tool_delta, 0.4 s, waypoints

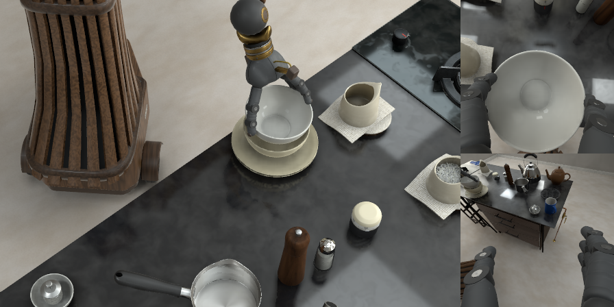R -728 1084 826, 73 60 -33, -38 -5 -93, 126, tips 0 -75 145, 23 74 147, 0 74 147, -23 74 147. L 132 1309 1054, 30 89 -33, -74 0 -67, 126, tips 0 79 142, 23 -69 148, 0 -82 142, -23 -80 143. Camera 2202, 2 81 58, 100 -2 0

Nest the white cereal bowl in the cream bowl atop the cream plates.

R500500499500500500500 L488501520503508501500t500481507i500500500m500518507r500512505
